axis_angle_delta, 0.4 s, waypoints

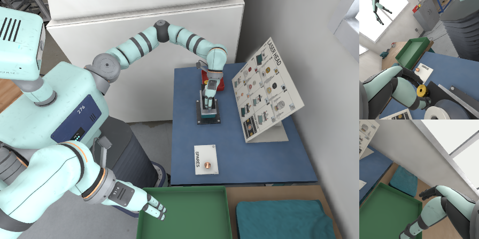R 480 -138 351, 0 0 -100, 100 0 0, 81, tips 13 -10 103, 18 89 104, 3 90 105. L 474 351 157, -2 1 -100, -19 98 2, 35, tips 13 -16 104, 18 -63 105, 4 -64 105. Base. Camera 636 -160 801, -32 48 -82, 91 41 -11

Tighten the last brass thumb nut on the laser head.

right position: 0.0 0.0 0.0
left position: -0.1 -0.1 0.1; rotation: -0.01 -0.04 1.00 33.5; gripper: 3.5; thumb: 0.0 0.0 0.0; index: 0.0 -0.1 0.0; middle: -0.1 -0.1 0.0
base: 0.0 0.0 0.0
